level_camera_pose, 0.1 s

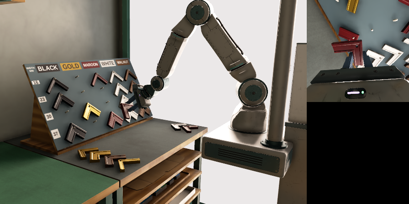R -117 316 1418, -67 60 43, -31 -76 58, 29. Camera 449, 0 20 98, 100 -1 0
R471579605433560543469424558029

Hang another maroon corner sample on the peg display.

R463577607427550546500432574000
